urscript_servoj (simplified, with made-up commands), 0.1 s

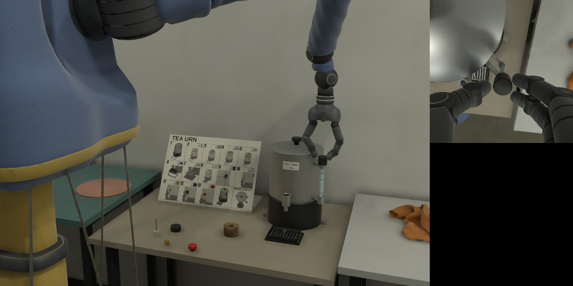R joints 109 39 -145 85 -48 18 -146, 839 -453 308, 0 0 -100, 21 -98 0, 30, tips 0 -27 176, 15 25 178, -15 26 178. Torso joints 922. Base. Camera -774 -907 779, 85 46 -26, 48 -88 -1
servoj([1.9034, 0.6799, -2.5313, 1.4910, -0.8447, 0.3064, -2.5538])
rq_move(205)
set_thumb([0.000, -0.027, 0.176])
set_index([0.015, 0.025, 0.178])
set_middle([-0.015, 0.026, 0.178])
set_torso([0.922])
set_base([0.000, 0.000, 0.0000])

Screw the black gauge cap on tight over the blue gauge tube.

servoj([1.8809, 0.6939, -2.4958, 1.4844, -0.8675, 0.2899, -2.6441])
rq_move(206)
set_middle([-0.015, 0.025, 0.178])
set_torso([0.921])
set_base([0.000, 0.000, 0.0002])
